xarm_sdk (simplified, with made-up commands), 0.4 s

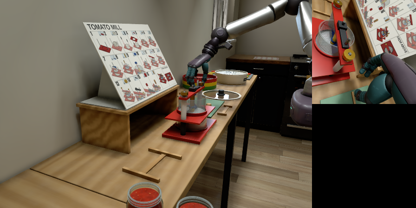R 539 35 160, 0 0 -100, 63 78 0, 36, tips 15 21 124, 24 72 126, 7 73 125, -10 41 65, -22 39 59. Base. Camera 195 1102 395, 44 -85 -29, -89 -46 0
arm.set_servo_cartesian([538.9, 34.6, 160.4, 179.8, -0.2, 141.3])
arm.set_gripper_position(321)
arm.move_thumb(14.7, 21.2, 124.4)
arm.move_index(23.8, 72.3, 125.6)
arm.move_middle(6.6, 72.6, 125.0)
arm.move_ring(-10.0, 40.6, 65.5)
arm.move_little(-21.7, 39.4, 59.4)
base.move(0.0, 0.0, 0.0)

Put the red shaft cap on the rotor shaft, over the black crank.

arm.set_servo_cartesian([544.5, -6.8, 100.4, 179.9, 0.1, 161.5])
arm.set_gripper_position(317)
arm.move_thumb(14.8, 21.3, 124.4)
arm.move_index(24.4, 73.0, 125.7)
arm.move_middle(6.6, 72.7, 125.0)
arm.move_ring(-10.1, 40.6, 65.5)
arm.move_little(-21.3, 39.4, 58.7)
base.move(0.0, 0.2, 0.0)
